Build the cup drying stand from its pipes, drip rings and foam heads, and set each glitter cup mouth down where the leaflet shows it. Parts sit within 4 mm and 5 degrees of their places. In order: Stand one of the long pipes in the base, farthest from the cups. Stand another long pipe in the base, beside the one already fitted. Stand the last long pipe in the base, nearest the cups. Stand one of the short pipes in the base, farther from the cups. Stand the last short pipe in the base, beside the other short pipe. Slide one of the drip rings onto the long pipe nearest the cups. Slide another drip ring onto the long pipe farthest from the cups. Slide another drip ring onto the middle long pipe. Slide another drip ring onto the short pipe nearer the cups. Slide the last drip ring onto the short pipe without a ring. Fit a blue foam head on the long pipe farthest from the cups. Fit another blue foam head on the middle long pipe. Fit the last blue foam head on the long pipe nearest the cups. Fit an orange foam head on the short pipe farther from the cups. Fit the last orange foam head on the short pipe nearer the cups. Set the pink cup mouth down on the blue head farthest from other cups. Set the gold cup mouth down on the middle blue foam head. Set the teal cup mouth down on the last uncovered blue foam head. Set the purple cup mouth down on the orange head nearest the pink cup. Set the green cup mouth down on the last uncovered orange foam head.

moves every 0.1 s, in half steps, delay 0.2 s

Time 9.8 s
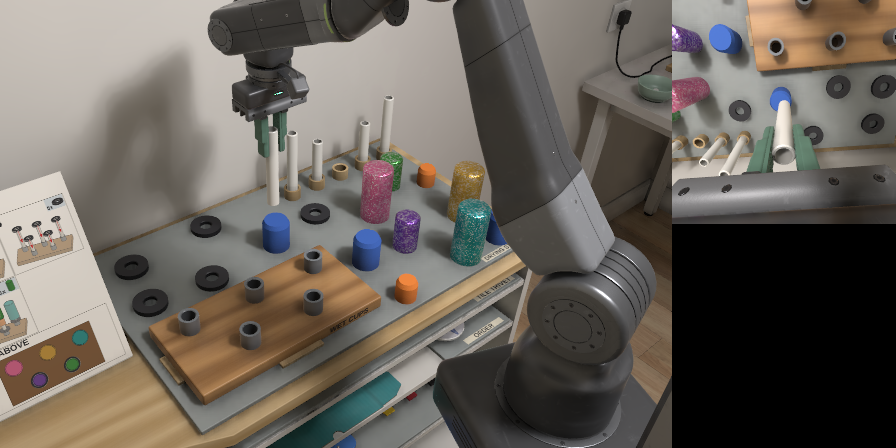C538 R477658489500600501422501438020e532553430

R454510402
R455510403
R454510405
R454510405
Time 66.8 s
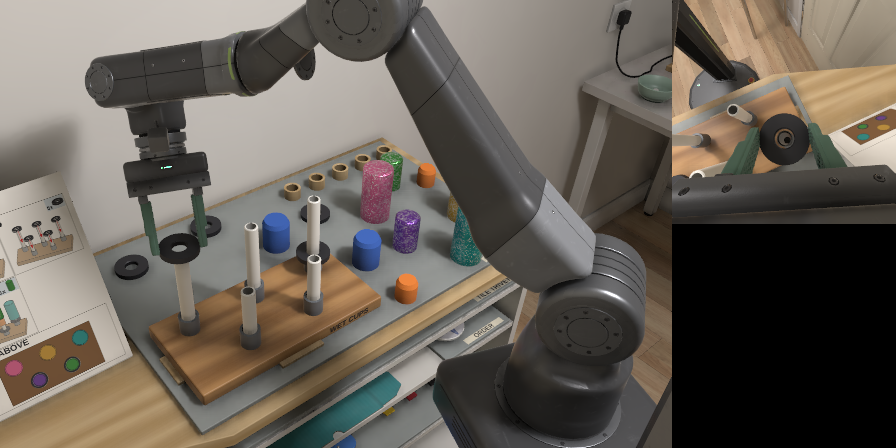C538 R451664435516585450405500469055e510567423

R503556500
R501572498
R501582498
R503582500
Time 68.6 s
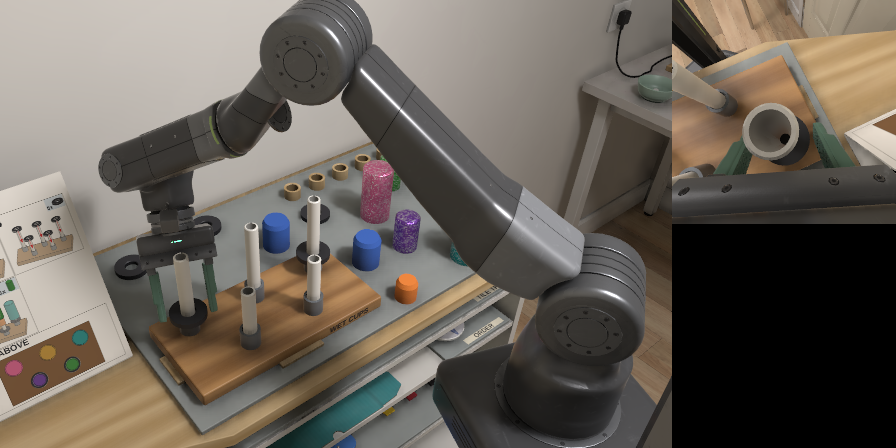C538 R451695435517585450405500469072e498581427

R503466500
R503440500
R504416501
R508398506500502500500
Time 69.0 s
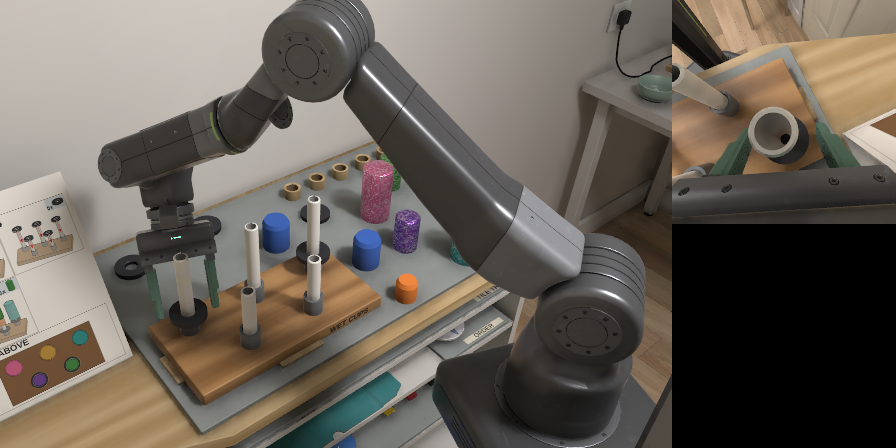C538 R451690436517585450405500469072e501577426

R511394512
R515404520500504500500
R520424529500506500500
R529448547500508500500
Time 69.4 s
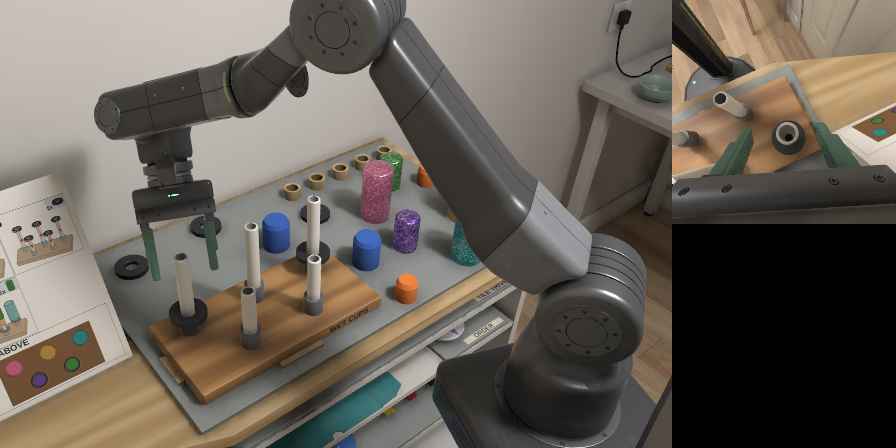C538 R452669438516585450405500470072e510567425

R540474567498512499500
R549494582498516499500
R554510589500516500500
R554522589500516500500
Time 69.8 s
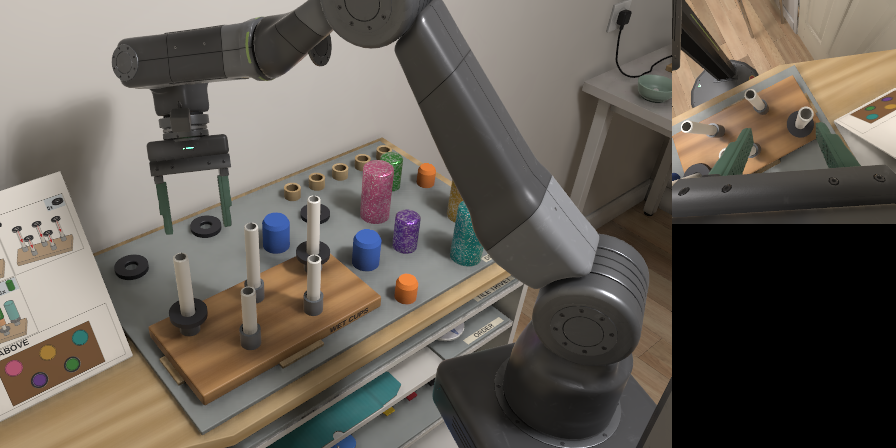C538 R459660450512585448403500478072e517564431

R552536585500516500500
R550546583501516498500
R550548581503514500500
R550550581502514501500
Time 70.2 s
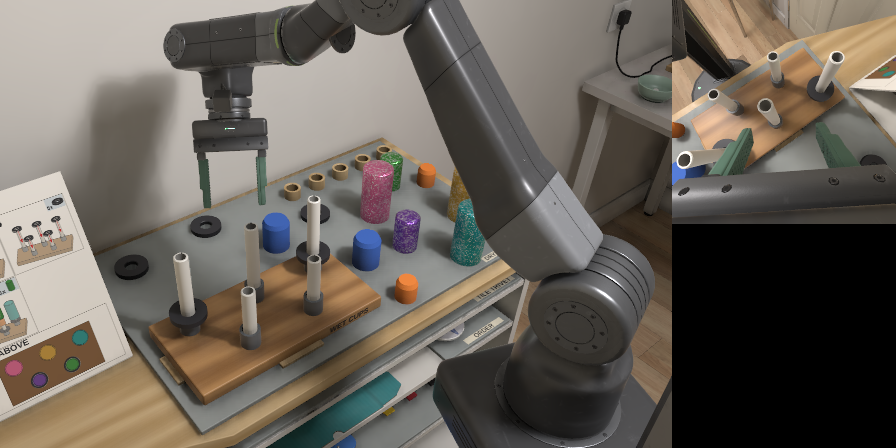C538 R470666469506585447401500490072e520567443

R549548582500516500500
R550550583500516500500
R550550583502514501500
R549548582503514500500
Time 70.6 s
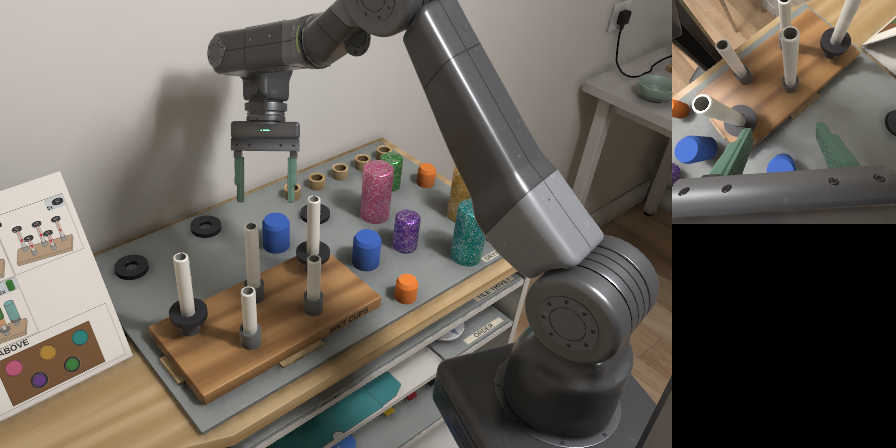C538 R480677487500584447400500501072e523575456

R549548582501516498500
R549548579500516500500
R547548575500514500500
R539544563502512501500
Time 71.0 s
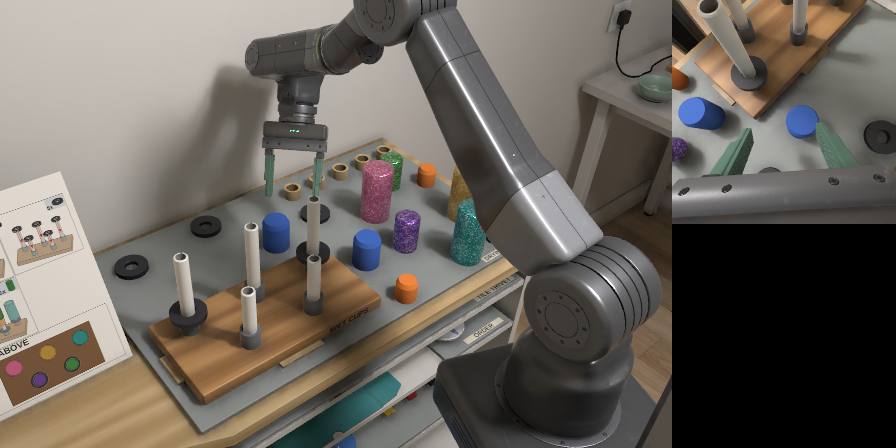C538 R490688505494585447401501512072e527584469

R529540547502508501500
R517528527
R508512509501502498500
hold
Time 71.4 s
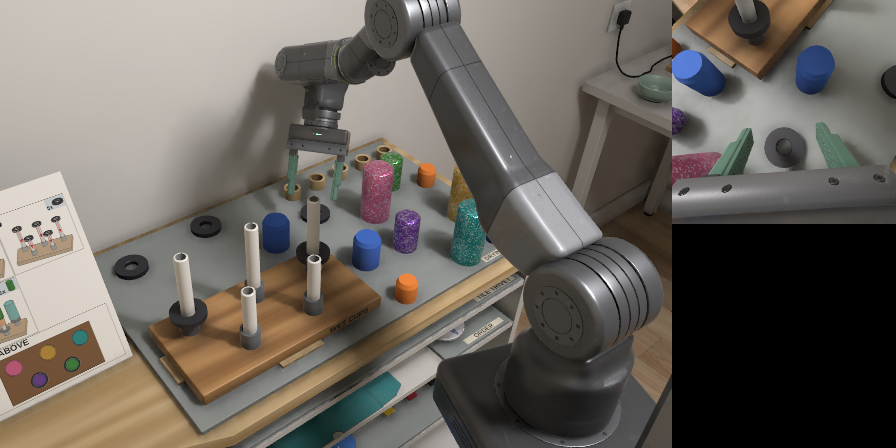C538 R497697517489585448402500520072e530593477

hold
hold
R501520498
R501540498
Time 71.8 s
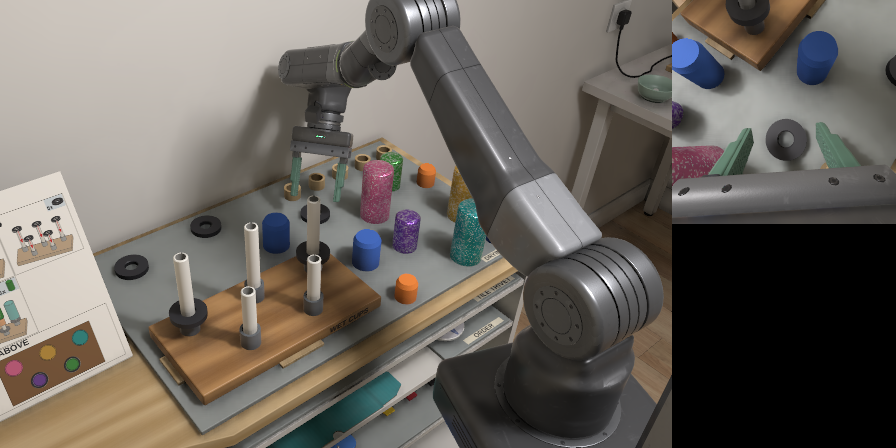C538 R498698518490585448402500520072e530593477

R501548498
R501538498
R503520497
R501504498
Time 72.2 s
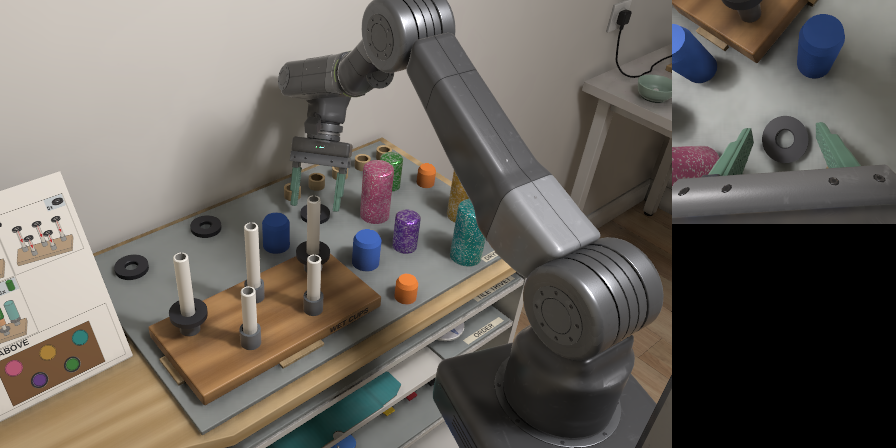C538 R498706518490585448402501520072e529599479

hold
R501500498500500500460
R501498498500500500460
R501498498500500500460
hold
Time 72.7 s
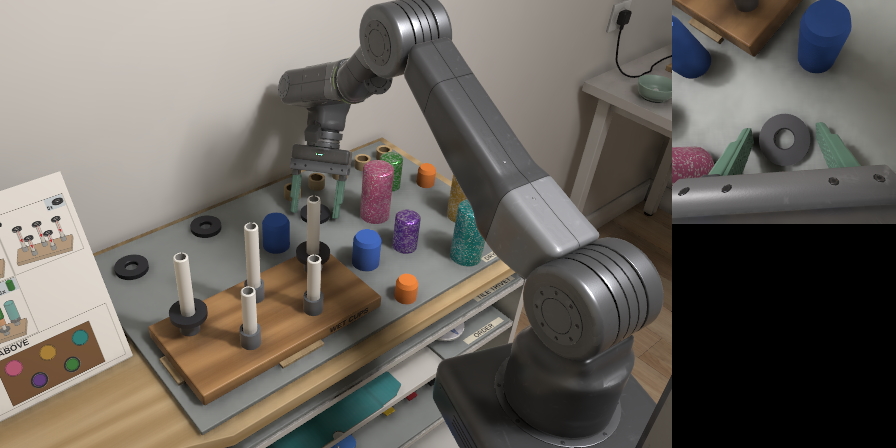C538 R498708518490585448402501520072e529599479

R501498498500500500460
R501498498500500500490
R501496498502500501490
R501478498502500501490
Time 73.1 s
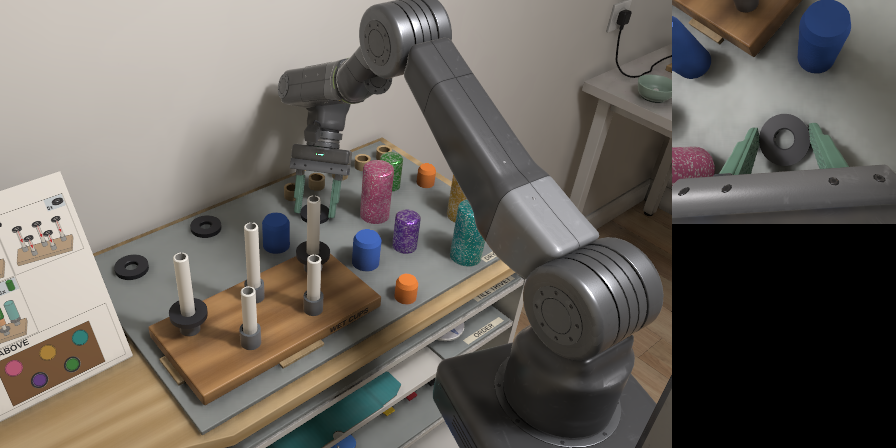C538 R498708518490585448402501520057e529599479

R501454496
R497428485
R491414467500498500500
R481414445498496499500
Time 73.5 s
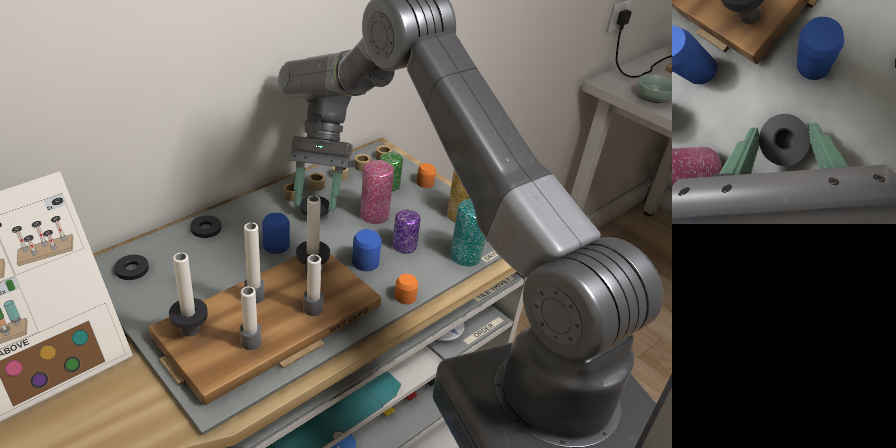C538 R497699517489585449402500520057e530593476

R475420430497494500500
R471426422499492502500
R473426420500494500500
R473424420500494500500
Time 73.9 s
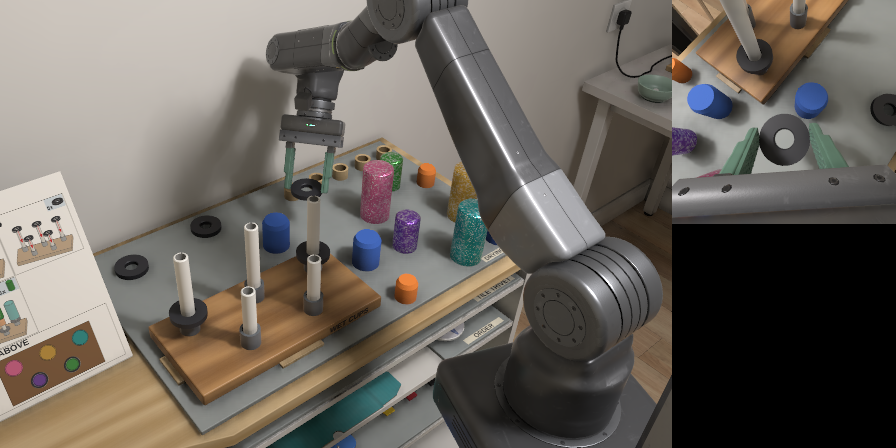C538 R492682503491585448401500516057e530577464

R474424421500494500500
R474428419498494499500
R471436416497492500500
R467452408499492502500
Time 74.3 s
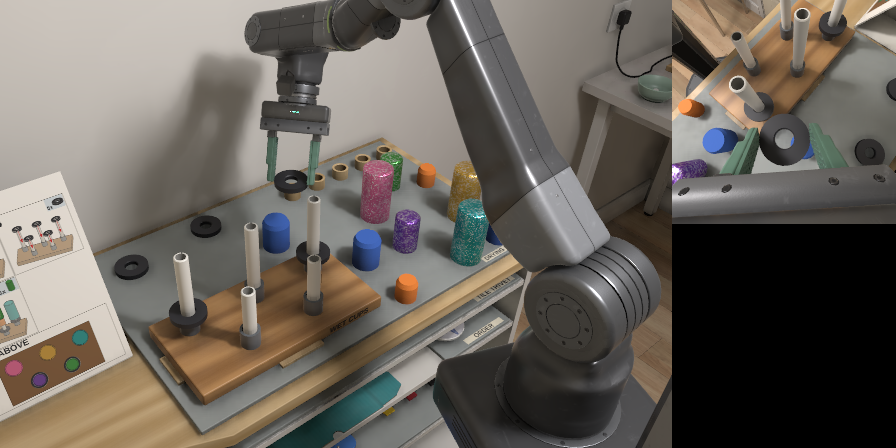C538 R486666486494585448401500512057e531565450

R467472402500492500500
R467486402500492500500
R467496408499494502500
R476498426499496502500
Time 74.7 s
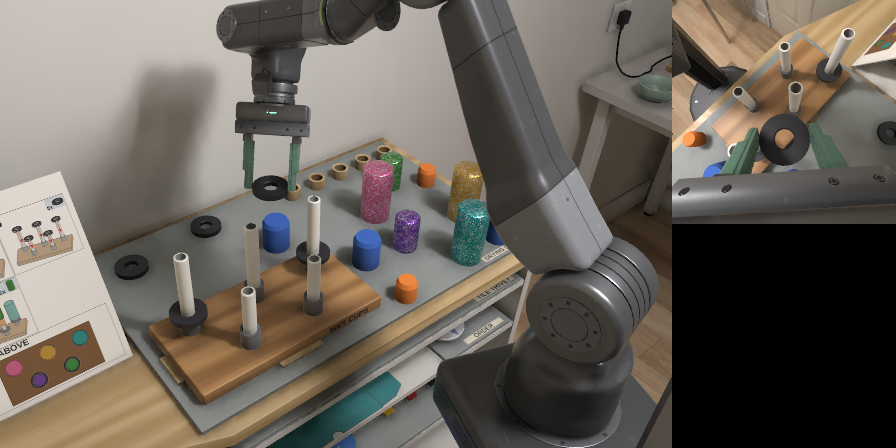C538 R478660466497585448400500506057e530557437

R484498448500496500500
R493498474
R499500492
hold
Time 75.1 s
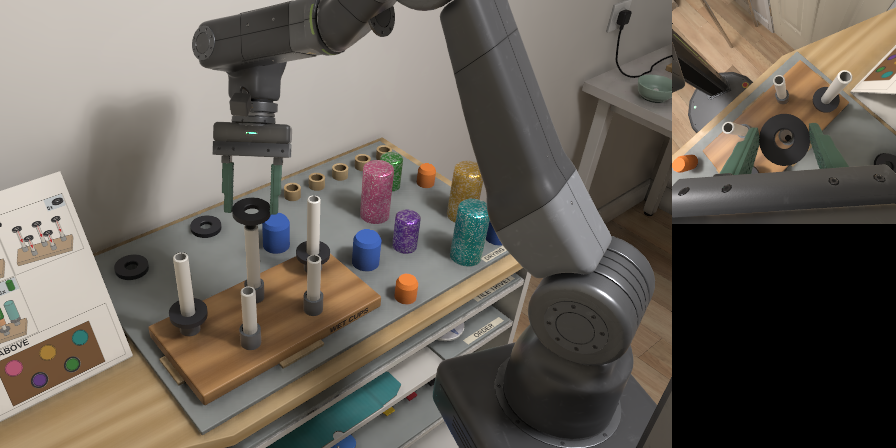C538 R474660454499585447400500503057e529555431

hold
R503514497
R503528497
R503530497
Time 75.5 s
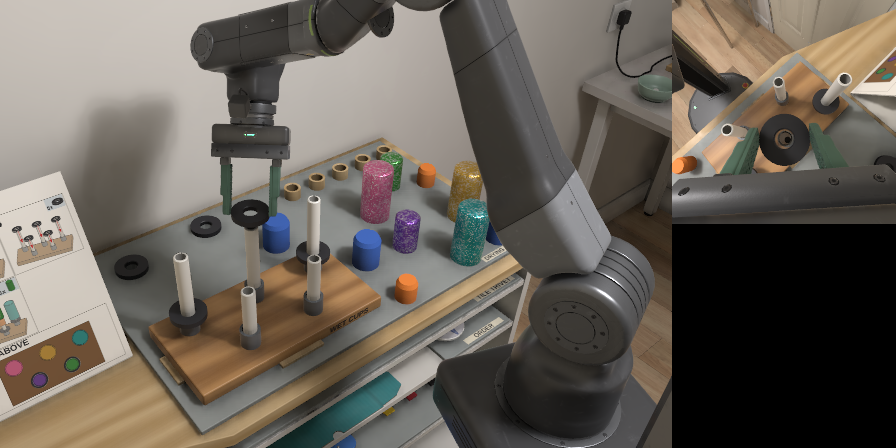C538 R474661454498585447400500503057e528556431

R503528500
R503538500
R504554498
R503570500
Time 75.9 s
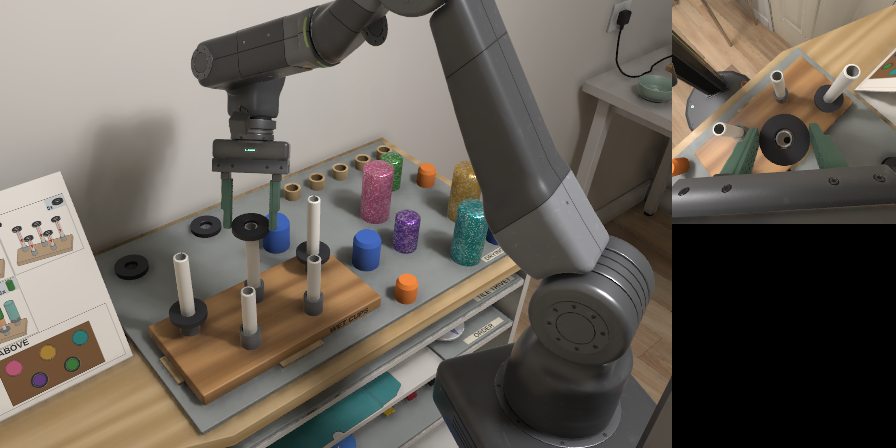C538 R474669454499585447400500503057e525559433

R503582500
R503582500
R504574498
R504556498
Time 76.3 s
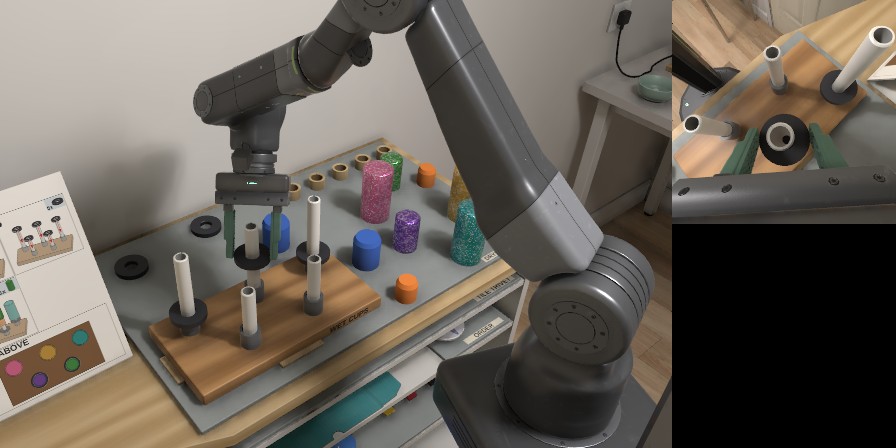C538 R474685454499585447400500503057e518567438

R501536498
R501516498
hold
hold
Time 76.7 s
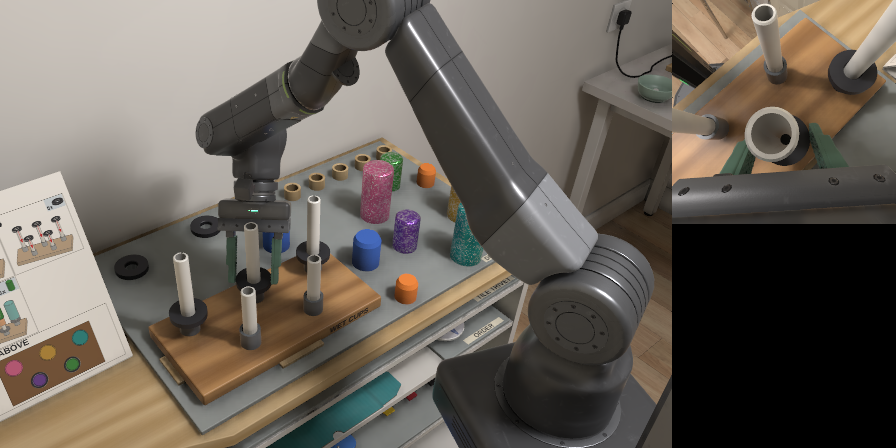C538 R474694454499585447400500503057e514571441

R503500500500500500515
hold
hold
hold
hold
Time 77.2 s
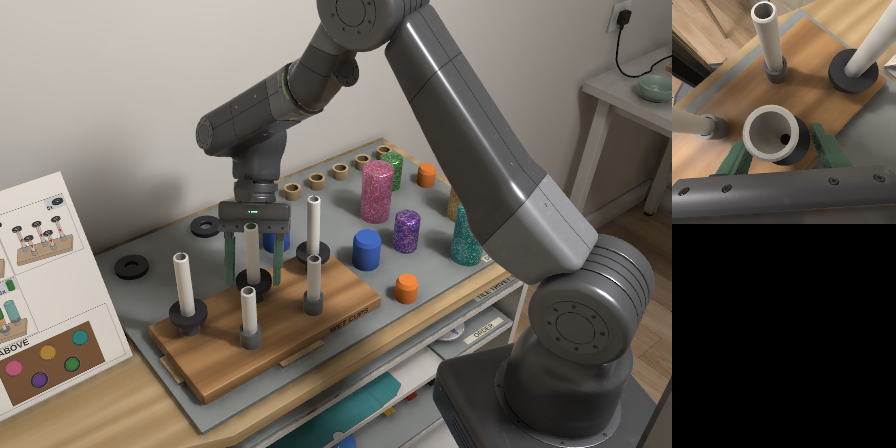C538 R474695454499585447400500503072e514572441

hold
R501486498
R501466498
R503440500
R500414503
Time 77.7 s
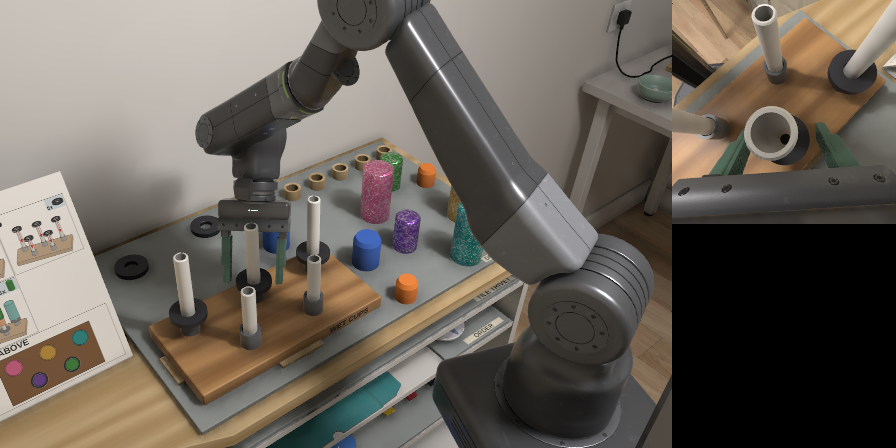C538 R474692454499585447400500503072e515570440

R498400509503498500500
R495398512504498501500
R491412521507498501500
R486436533508498499500
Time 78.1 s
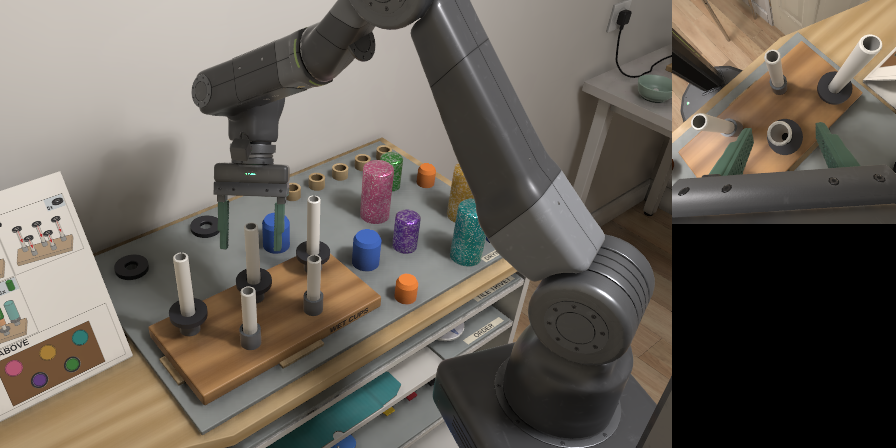C538 R473672456499586449400500502072e523560434

R479472545513496500500
R471508559518494500500
R465538570521492499500
R462558577523492501500
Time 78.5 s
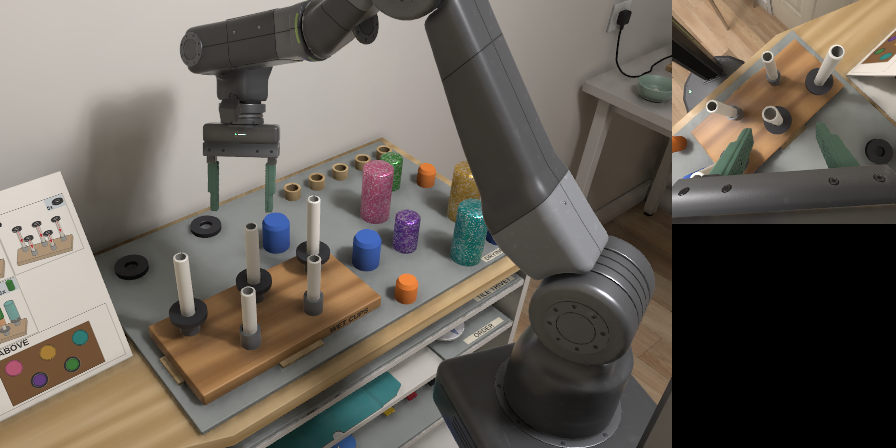C538 R468665465500591458400500500072e523561435

R462568580524492502500
R462570580526492503500
R461568582526492503500
R459568581526494503500
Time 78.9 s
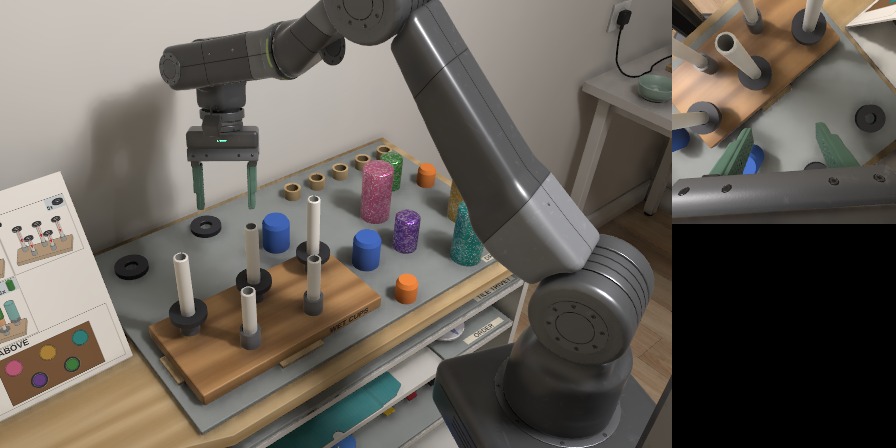C538 R459679482502596474400500493072e514572441

R461568579526494503500
R462566577526492503500
R467556568523494504500
R475544552517496504500
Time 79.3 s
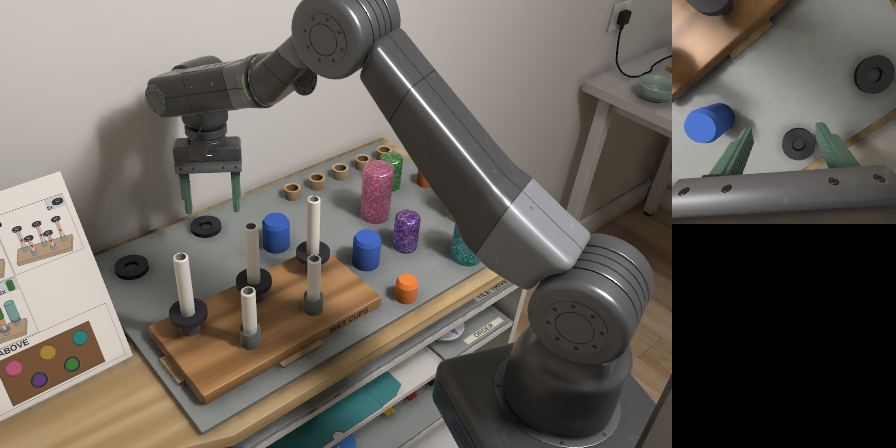C538 R451693500502600491401501488072e505586447

R484526531512496502500
R494510513
hold
R504500498502500501500
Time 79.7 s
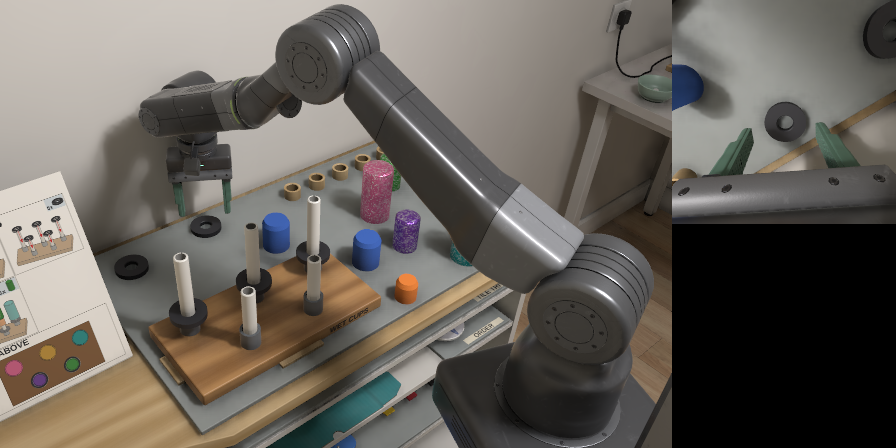C538 R446699507501600500401501486072e502594450

hold
R501498498
R501508498
R503530500
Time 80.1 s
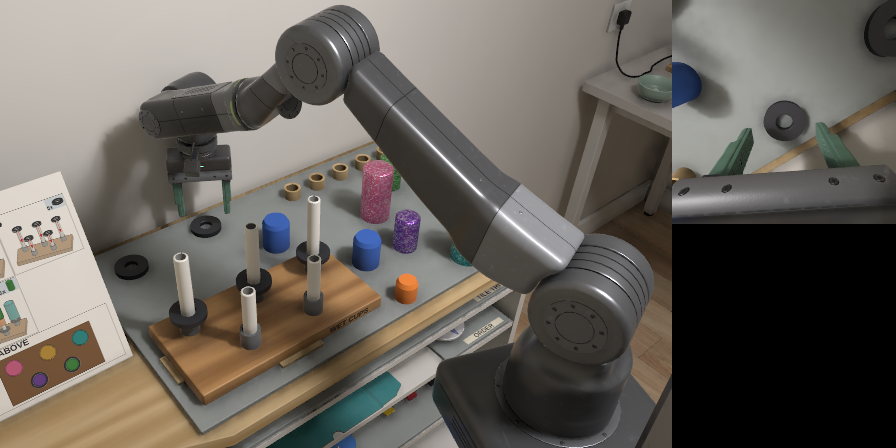C538 R447700507500600500401501486072e502593450

R503542500
R503540500
R501528498
hold
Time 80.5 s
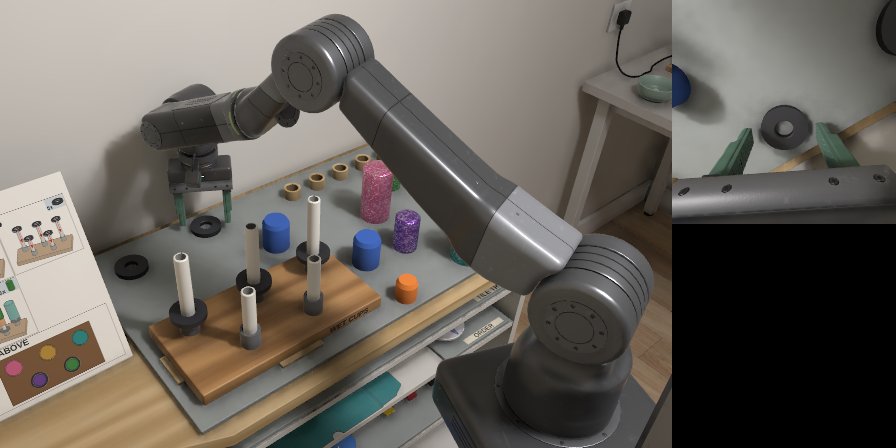C538 R446707508501600500401501486072e500598451

R501500498
R504498498500500500460
R503498500500500500460
R503498500500500500460
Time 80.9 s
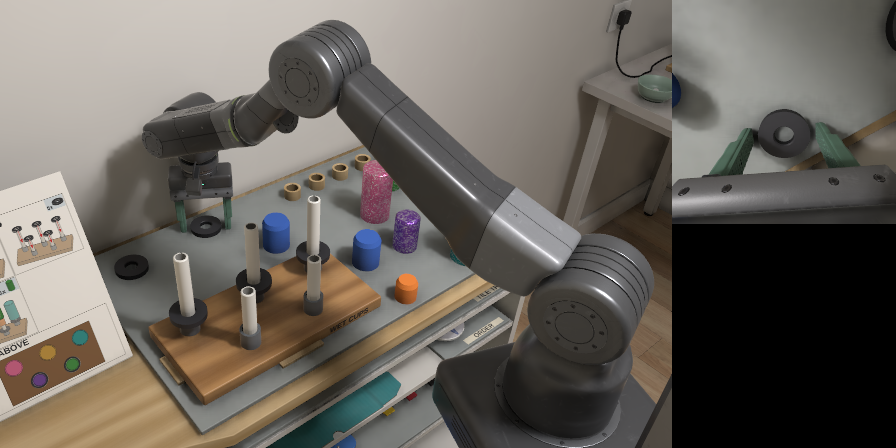C538 R447709507501600500401501486072e500599451

R501498498500500500460
R503494497500500500490
R504478495502500501490
R509456492502500501490
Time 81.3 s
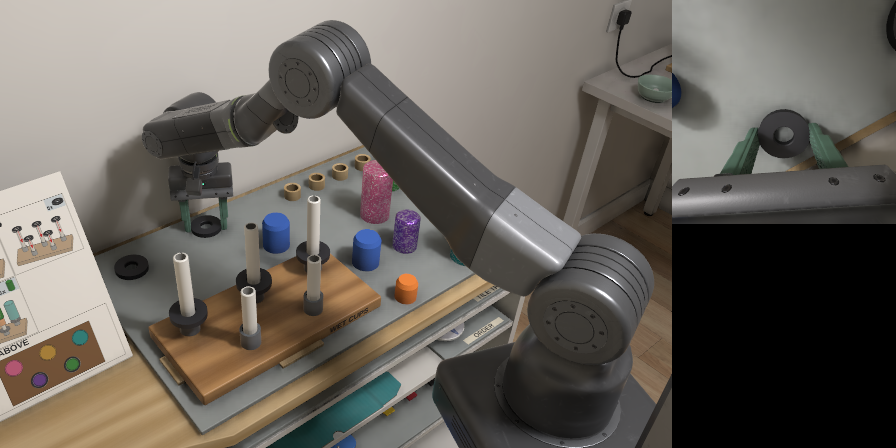C538 R447709507501600500401501486056e500599451

R523436475
R537428458
R550426446
R558430436
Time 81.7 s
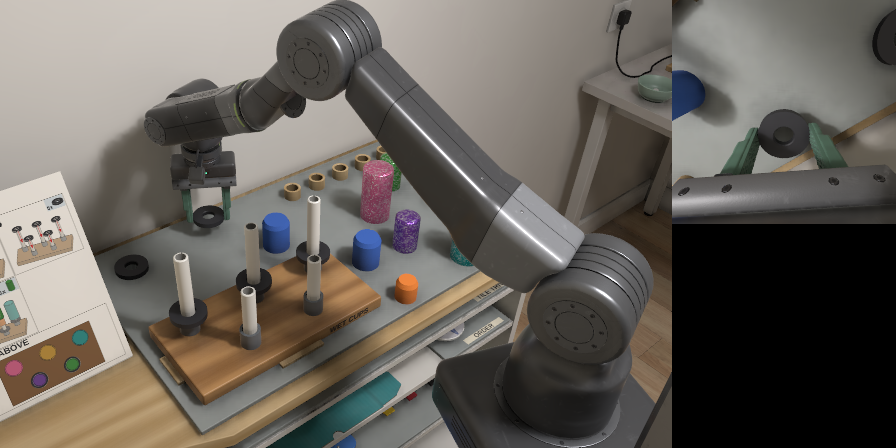C538 R451697503500600501401500486056e504586447

R561432433
R561432433498500499500
R559432435
R559432435
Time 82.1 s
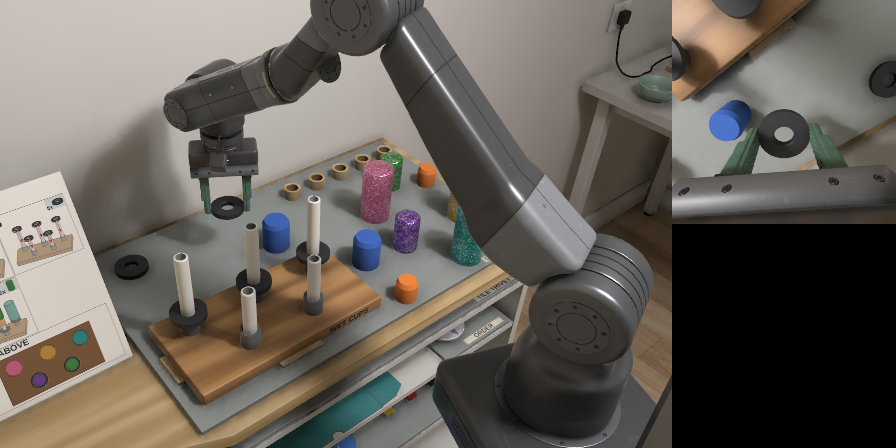C538 R463683489500600501401500486056e515568437

R561432433
R561434433
R562438432
R563448430
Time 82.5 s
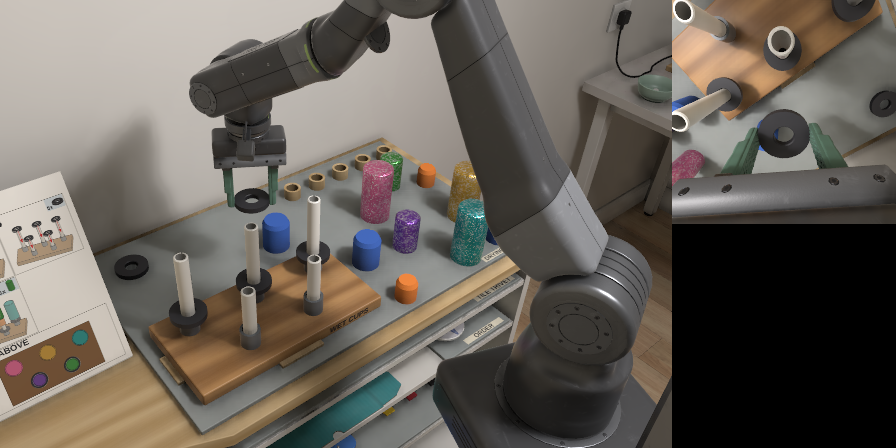C538 R475669475500600501401500486056e529553425

R566470427
R564494429
R561522433
R555540439
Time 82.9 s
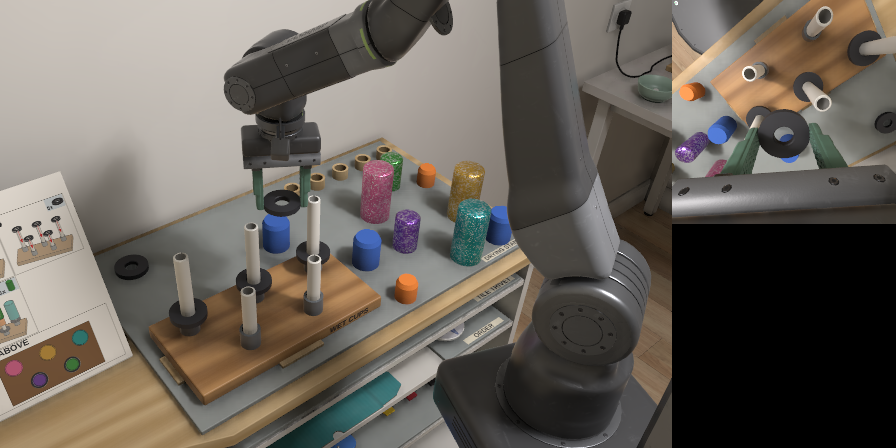C538 R489662460500600501401500486056e543544414

R542540452
R530532467
R516518484
hold
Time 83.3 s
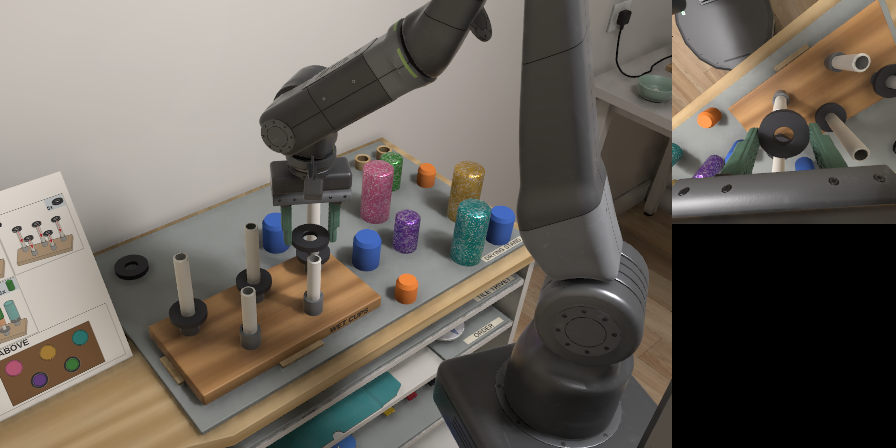C538 R498670449500600501401500486056e546542411

hold
hold
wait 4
R502516501
R502530501
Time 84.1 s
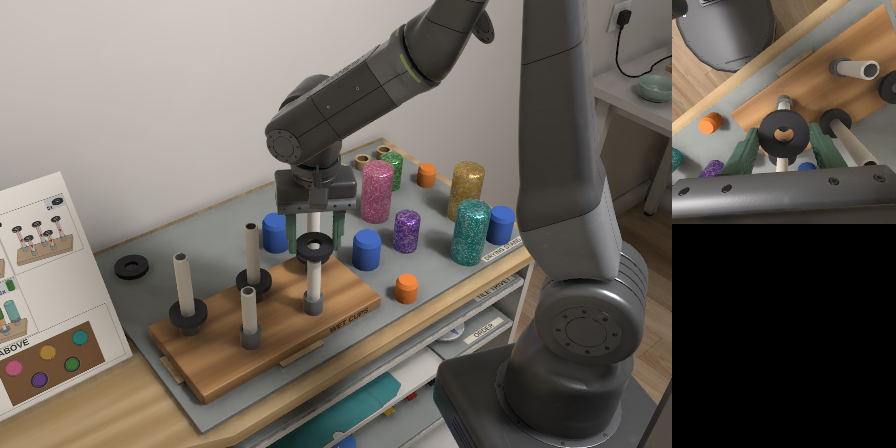C538 R498671449500600500401500486056e545542411

R502534501
R503528500
R503538500
R501552498
